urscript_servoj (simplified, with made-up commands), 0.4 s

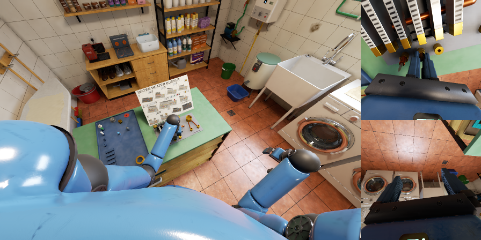R joints 32 -2 139 0 -111 0, 389 -410 1107, 37 -23 -90, 53 85 1, 94. L joints -10 7 95 0 -102 -156, 473 146 920, 0 0 -100, 24 -97 0, 11. Torso joints 803. Base. Camera 99 17 1718, 55 13 -82, 23 -97 0
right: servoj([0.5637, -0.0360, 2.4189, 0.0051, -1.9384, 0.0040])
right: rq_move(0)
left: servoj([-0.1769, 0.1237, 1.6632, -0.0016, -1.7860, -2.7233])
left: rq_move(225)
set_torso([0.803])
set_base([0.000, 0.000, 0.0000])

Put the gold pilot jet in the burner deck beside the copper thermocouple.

left: servoj([-0.1764, 0.1224, 1.6539, -0.0011, -1.7748, -2.7237])
left: rq_move(255)
set_base([0.000, 0.000, -0.0005])
